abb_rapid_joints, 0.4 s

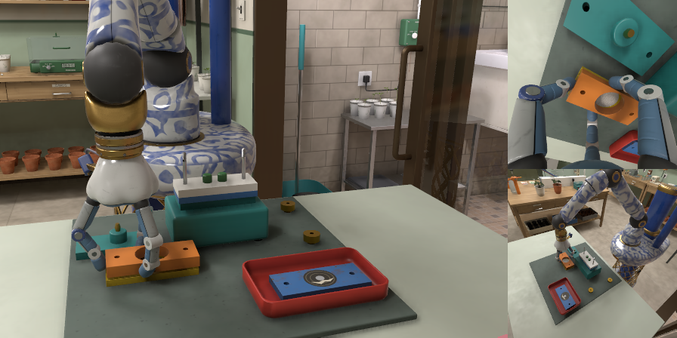R joints 25 40 13 94 -11 47 -96, 545 -130 33, 0 1 -100, 1 100 1, 58, tips 0 -36 146, 32 18 146, -33 19 146. Torso joints 544. Base. Camera 1204 -159 365, -91 29 -30, 30 95 1
MoveAbsJ [24.6,40.3,13.2,94.0,-11.1,47.0,-96.3], vmax, fine, tool0;
g_MoveTo 57.5;
Set_thumb [0.0,-36.1,146.0];
Set_index [32.1,18.0,146.3];
Set_middle [-32.5,18.6,146.3];
Set_torso [544.4];
Set_base [0.0,0.0,0.0];

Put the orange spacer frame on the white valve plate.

MoveAbsJ [25.0,38.6,13.6,93.5,-10.7,49.1,-96.6], vmax, fine, tool0;
g_MoveTo 42.6;
Set_thumb [0.0,-22.6,142.2];
Set_index [14.1,8.8,140.3];
Set_middle [-14.6,8.7,140.4];
Set_base [0.1,0.2,0.0];
